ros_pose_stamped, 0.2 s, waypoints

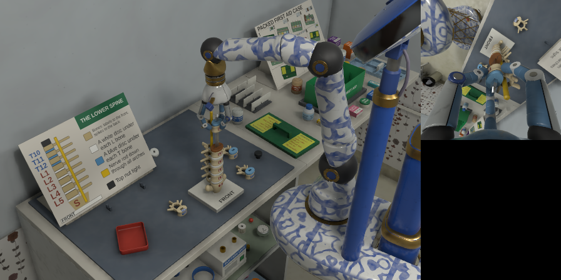R 443 47 1116, -8 1 -100, 98 -19 -8, 34, tips 0 -14 146, 27 14 146, -27 14 146. Base. Camera -268 1214 2102, 43 -67 -61, -85 -53 -1
pose: {position: {x: 0.4432, y: 0.0465, z: 1.1156}, orientation: {x: -0.772, y: -0.634, z: 0.027, w: 0.032}}
gripper: {position: 0.0342}
thumb: {thumb_x: 0.0000, thumb_y: -0.0141, thumb_z: 0.1462}
index: {index_x: 0.0267, index_y: 0.0143, index_z: 0.1462}
middle: {middle_x: -0.0275, middle_y: 0.0143, middle_z: 0.1462}
base: {forward: 0.0000, left: 0.0000, turn_left: 0.000}

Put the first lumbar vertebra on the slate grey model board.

pose: {position: {x: 0.4426, y: 0.0460, z: 1.1244}, orientation: {x: -0.772, y: -0.634, z: 0.024, w: 0.023}}
gripper: {position: 0.0195}
thumb: {thumb_x: 0.0000, thumb_y: -0.0117, thumb_z: 0.1451}
index: {index_x: 0.0209, index_y: 0.0125, index_z: 0.1442}
middle: {middle_x: -0.0215, middle_y: 0.0135, middle_z: 0.1450}
base: {forward: 0.0002, left: 0.0000, turn_left: 0.000}
